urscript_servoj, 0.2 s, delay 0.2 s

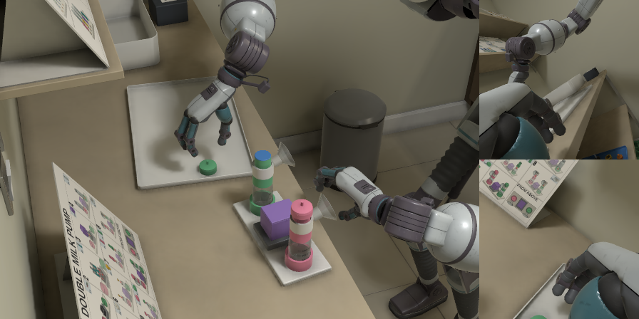R joints 111 57 -94 115 46 -69 73, 741 -229 90, 2 -1 -100, 100 -9 2, 58, tips 21 18 153, 34 97 154, 9 97 155. L joints 34 25 -8 119 89 -73 -52, 554 59 40, 9 -57 -81, -14 80 -58, 62, tips 22 -16 153, 34 -99 155, 9 -99 155. Torso joints 439. Base. Camera 1371 1058 1213, -38 -67 -64, -87 50 -1
servoj([1.9383, 0.9941, -1.6406, 2.0095, 0.8080, -1.2061, 1.2718]) # right
rq_move(130) # right
set_thumb([0.021, 0.018, 0.153]) # right
set_index([0.034, 0.097, 0.154]) # right
set_middle([0.009, 0.097, 0.155]) # right
servoj([0.5889, 0.4447, -0.1476, 2.0690, 1.5481, -1.2796, -0.9063]) # left
rq_move(121) # left
set_thumb([0.022, -0.016, 0.153]) # left
set_index([0.034, -0.099, 0.155]) # left
set_middle([0.009, -0.099, 0.155]) # left
set_torso([0.439])
set_base([0.000, 0.000, 0.0000])

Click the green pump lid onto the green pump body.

servoj([1.8711, 0.9766, -1.6844, 1.9777, 0.7158, -1.1459, 1.3236]) # right
rq_move(129) # right
set_middle([0.009, 0.098, 0.155]) # right
servoj([0.5868, 0.4443, -0.1477, 2.0673, 1.5486, -1.2791, -0.9090]) # left
set_middle([0.009, -0.100, 0.155]) # left
set_torso([0.440])
